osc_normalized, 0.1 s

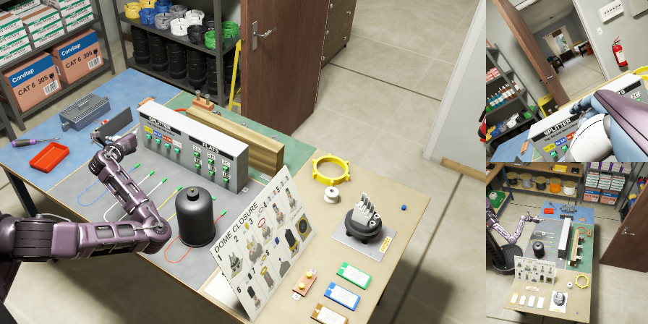R 582 -242 352, 83 42 -36, 45 -89 0, 61, tips 13 -11 103, 13 89 104, 5 37 63, -8 34 55, -18 33 50. Base. Camera -554 -658 1331, 72 1 -70, 1 -100 0

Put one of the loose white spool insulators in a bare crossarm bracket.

[0.000, 0.000, 0.000, 0.000, 0.000, 0.000, -0.50, 0.000, 0.000, 0.000, 0.000, 0.000, 0.000, 0.000, 0.000, 0.000, 0.000, 0.000, 0.000, 0.000, 0.000, 0.000, 0.065, 0.022, -0.026]
